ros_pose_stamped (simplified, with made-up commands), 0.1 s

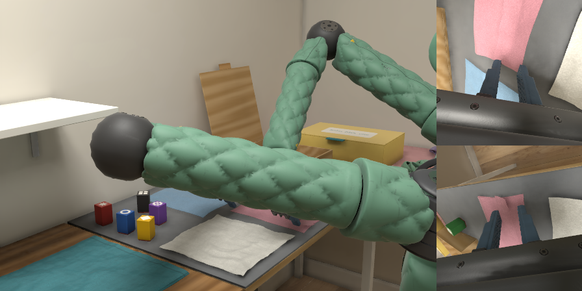R 476 -13 45, -3 -60 -80, 4 80 -60, 26. L 692 -23 44, -3 -60 -80, 3 80 -60, 26. Base. Camera -112 1105 564, 59 -77 -25, -80 -60 -1
right_pose: {position: {x: 0.4763, y: -0.0133, z: 0.0454}, orientation: {x: -0.021, y: -0.948, z: 0.318, w: 0.007}}
right_gripper: {position: 0.0262}
left_pose: {position: {x: 0.6922, y: -0.0233, z: 0.0439}, orientation: {x: -0.021, y: -0.948, z: 0.316, w: 0.007}}
left_gripper: {position: 0.0257}
base: {forward: 0.0000, left: 0.0000, turn_left: 0.000}

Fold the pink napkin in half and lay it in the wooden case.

right_pose: {position: {x: 0.4770, y: 0.0012, z: 0.0561}, orientation: {x: -0.022, y: -0.964, z: 0.264, w: 0.005}}
left_pose: {position: {x: 0.6910, y: -0.0076, z: 0.0554}, orientation: {x: -0.022, y: -0.964, z: 0.266, w: 0.005}}
base: {forward: 0.0000, left: 0.0001, turn_left: 0.000}
